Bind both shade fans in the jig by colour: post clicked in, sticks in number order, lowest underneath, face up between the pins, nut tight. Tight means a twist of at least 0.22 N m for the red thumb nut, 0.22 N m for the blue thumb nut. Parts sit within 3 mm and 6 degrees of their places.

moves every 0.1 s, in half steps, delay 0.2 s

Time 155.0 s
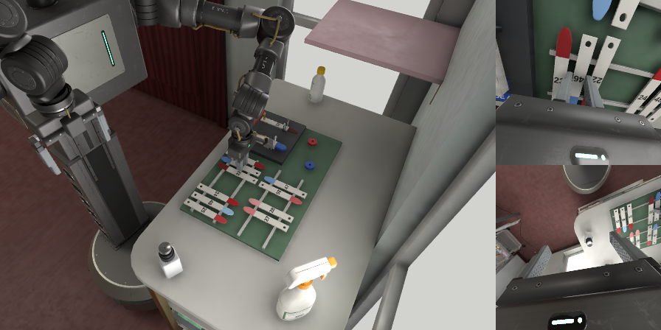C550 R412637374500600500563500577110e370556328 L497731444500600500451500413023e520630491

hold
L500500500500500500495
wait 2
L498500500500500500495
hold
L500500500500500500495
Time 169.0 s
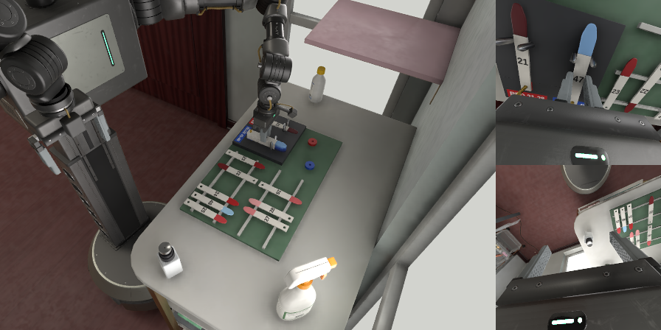C550 R412637374500600500563500577110e370556328 L518723470500600500451500413020e519618520

L500502500500500500505
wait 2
L500498500
L500486500
L498474498
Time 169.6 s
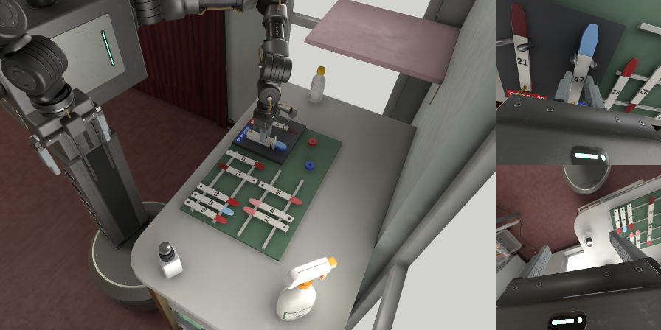C550 R412637374500600500563500577110e370556328 L518723470500600500451500413025e519618520

L491470488
L483474477
L465484450
L448494426e514498417
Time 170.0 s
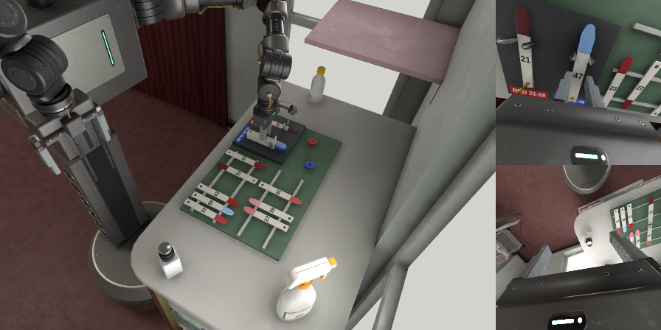C550 R412637374500600500563500577110e370556328 L516718469500600500451500413025e519615519

L433500403e512500385
L425500392
L418500386
L418500388
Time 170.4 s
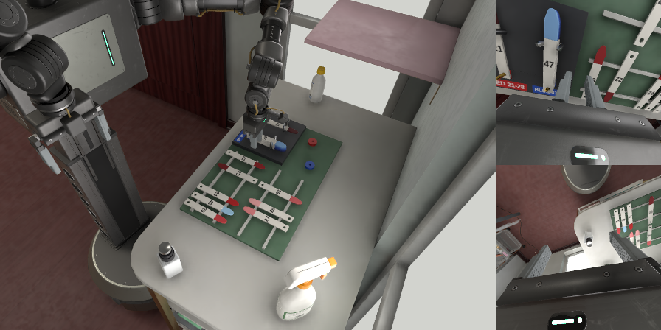C550 R412637374500600500563500577110e370556328 L505717452500600500451500413025e522616496

L418500390e473510363
L420500390e463506368
L423502394e456512378
L427510399e451518390
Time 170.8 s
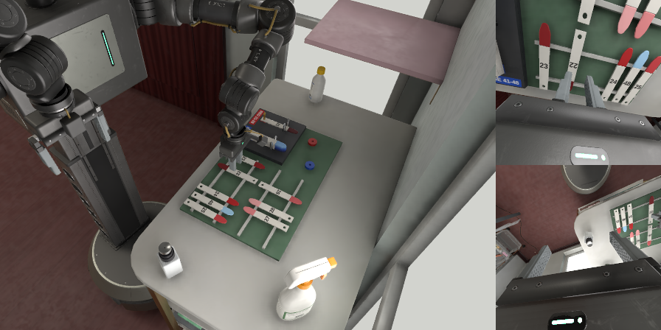C550 R412637374500600500563500577110e371555328 L488717428500600500451501413025e516618467

L444528421e454526414
L461544446e463536442
L481546473e479534471
L494534492
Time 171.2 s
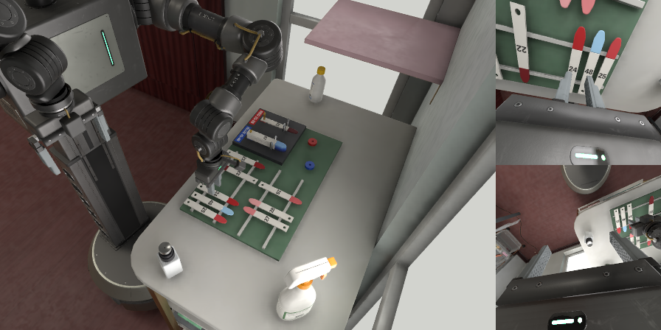C550 R412637374500600500563500577110e371556328 L474721408500600501451501413025e506624447

L500518500
hold
L500500500
hold
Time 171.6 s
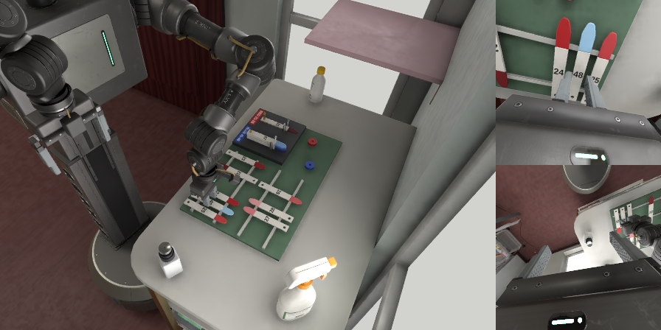C550 R413637374500600500563500577110e370556328 L472728406500600500451501413025e505627446

hold
L502508500
L504514502
L502516502
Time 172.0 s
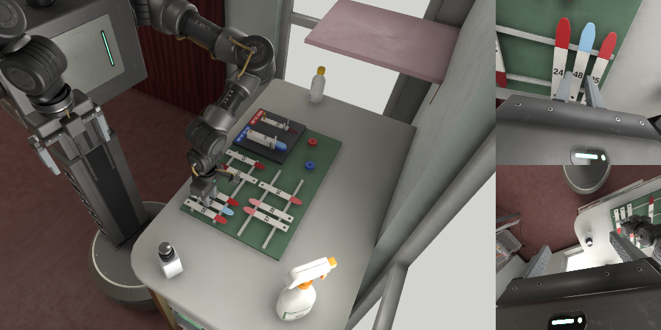C550 R412637374500600500563500577110e370556328 L472728406500600500451500413025e505628446

L502512500
hold
hold
hold
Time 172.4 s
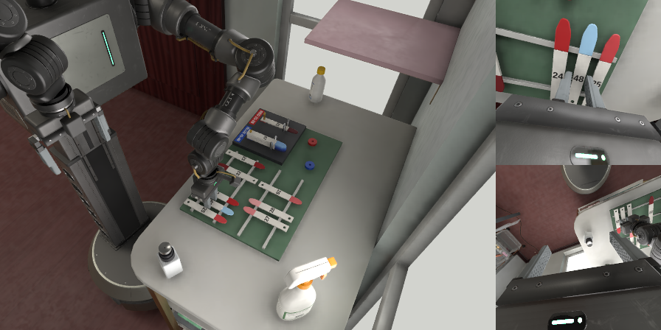C550 R412637374500600500563500577110e370556328 L473731406500600500451500413025e505630446

L500500502500500500495
hold
L500500500500500500495
L498500500500500500495
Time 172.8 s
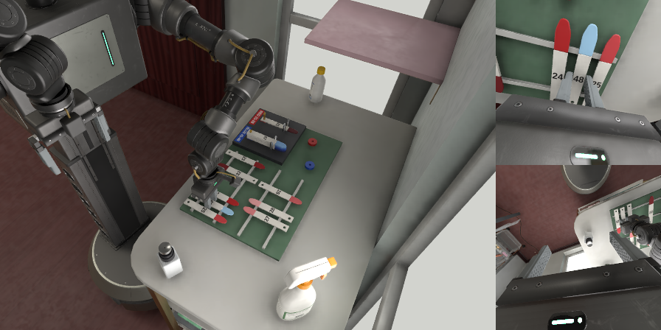C550 R412637374500600500563500577110e370556328 L473731406500600500451500413021e505630446

hold
L500500500500500500495
L500498500
L500488500
L502474504
L511452513
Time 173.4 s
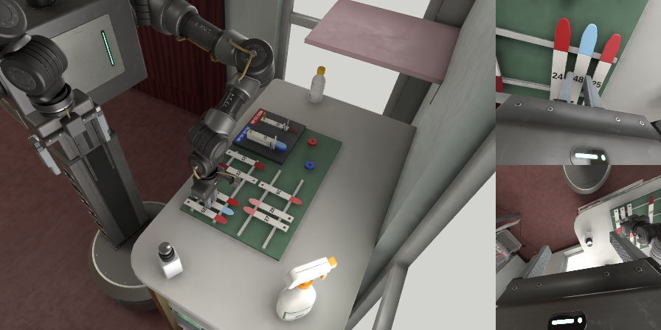C550 R412637374500600500563500577110e370556328 L473730406500600500451500413020e505629446

L521438529
L539444554
L554462577
L567480595
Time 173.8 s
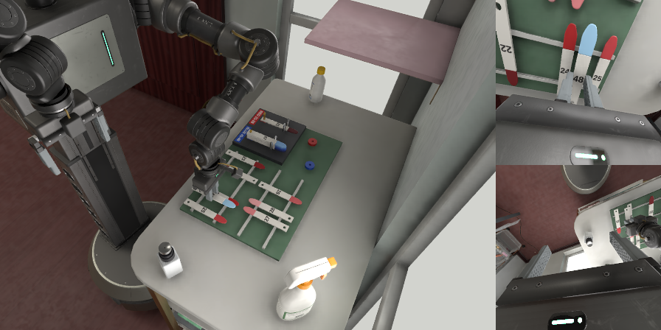C550 R412637374500600500563500577110e370556328 L476720410501600500451500413020e510621454

L573494605e544482618
L575500606e536482624
L575500606
L575500606
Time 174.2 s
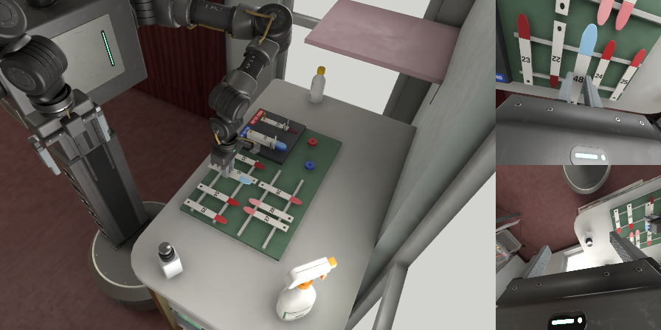C550 R412637374500600500563500577110e370556328 L490716431500600500451500413020e520617478

L573502607
L571500605
L569500599e490490613
L556500579e488492587
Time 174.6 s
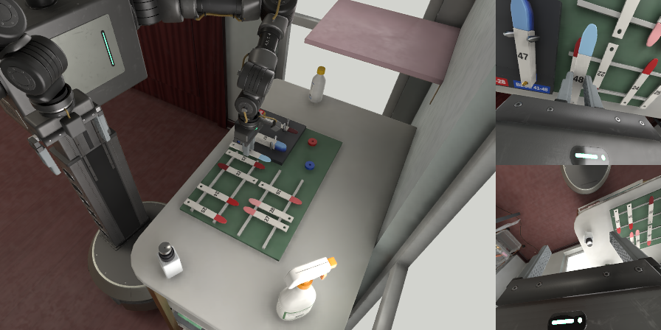C550 R412637374500600500563500577110e370556328 L506716454500600500451500413020e521616507

L541500556e489494559
L524506531
L509512512
L502510504
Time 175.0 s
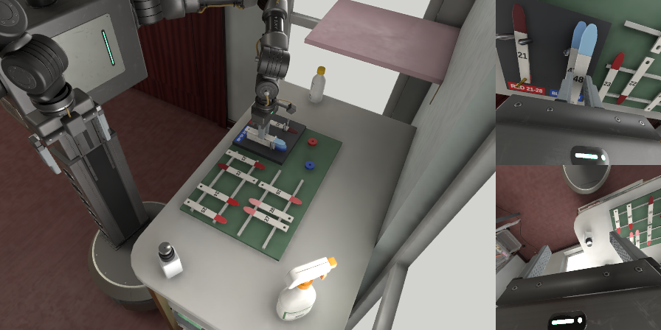C550 R412637375500600500563500577110e371556328 L517717469500600500451500413020e519614521

hold
hold
hold
L500504500
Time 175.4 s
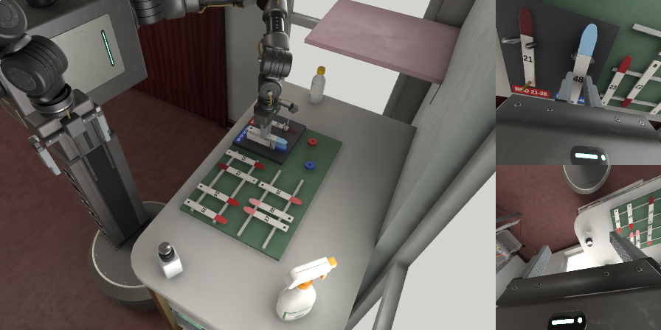C550 R412637374500600500563500577110e371556328 L518718470500600500451500413020e519615521

L500508498
L500512498
L500514498
L500514500
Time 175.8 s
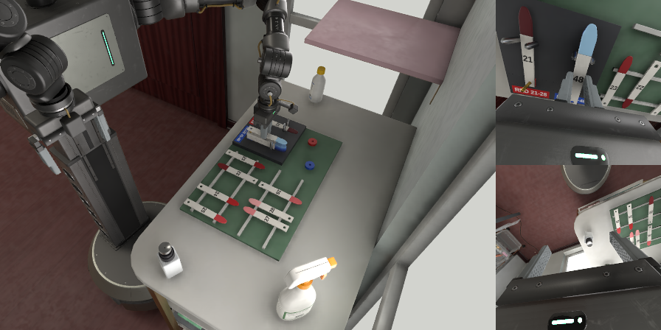C550 R412637374500600500563500577110e371556328 L518719470500600500451500413020e519616520

L500510502
hold
hold
hold
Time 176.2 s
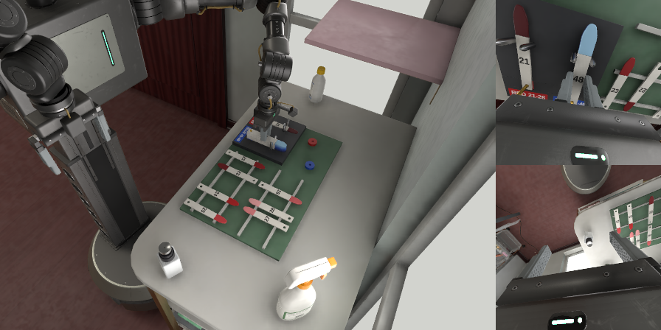C550 R412637374500600500563500577110e371556328 L518722470500600500451500413020e519617520

L500500498500500500510
L500500498500500500507
hold
hold
hold
